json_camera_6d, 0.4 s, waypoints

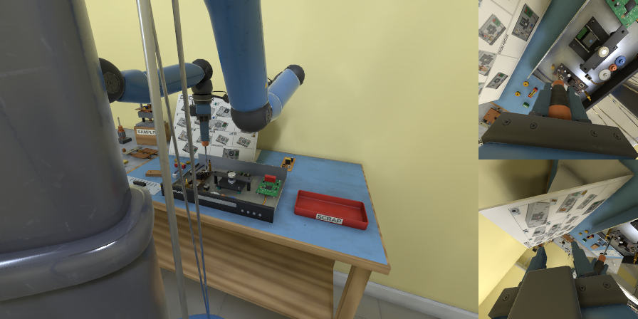R 34 -207 893, -68 35 64, 11 92 -39, 50. L -128 -87 811, -1 90 43, 17 42 -89, 30. Base. Camera 436, 1 -90 -43
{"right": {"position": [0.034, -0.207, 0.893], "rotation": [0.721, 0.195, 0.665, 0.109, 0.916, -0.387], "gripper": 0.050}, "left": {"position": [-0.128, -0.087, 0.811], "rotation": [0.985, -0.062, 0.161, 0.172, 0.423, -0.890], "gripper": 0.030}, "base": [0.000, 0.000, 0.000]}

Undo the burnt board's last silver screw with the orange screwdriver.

{"right": {"position": [0.033, -0.207, 0.892], "rotation": [0.721, 0.195, 0.665, 0.109, 0.916, -0.387], "gripper": 0.050}, "left": {"position": [-0.128, -0.088, 0.813], "rotation": [0.754, 0.291, -0.588, -0.656, 0.317, -0.685], "gripper": 0.000}, "base": [0.000, 0.000, 0.000]}
